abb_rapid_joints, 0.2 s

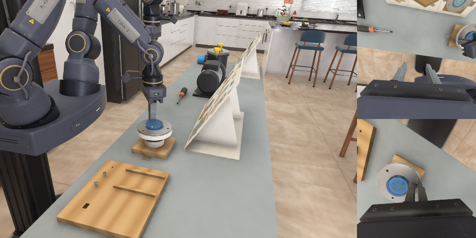R joints -63 58 -44 101 28 45 160, 408 20 97, 0 0 -100, -50 86 0, 8. L joints 5 0 12 116 -21 68 16, 339 237 262, 0 0 -100, 0 -100 0, 50. Torso joints 534. Base. Camera 649 -769 486, -16 89 -43, 98 20 5
T_ROB_R: MoveAbsJ [-63.3,58.1,-43.8,101.3,27.8,45.4,159.9], vmax, fine, tool0;
T_ROB_R: g_MoveTo 7.6;
T_ROB_L: MoveAbsJ [4.7,-0.1,12.2,116.2,-21.4,68.1,16.1], vmax, fine, tool0;
T_ROB_L: g_MoveTo 49.7;
Set_torso [533.8];
Set_base [0.0,0.0,0.0];

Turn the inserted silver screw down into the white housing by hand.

T_ROB_R: MoveAbsJ [-63.4,58.2,-43.8,101.2,27.8,45.6,160.1], vmax, fine, tool0;
T_ROB_R: g_MoveTo 22.6;
T_ROB_L: MoveAbsJ [4.7,-0.1,12.1,116.2,-21.4,68.0,16.1], vmax, fine, tool0;
Set_base [0.0,0.1,0.0];
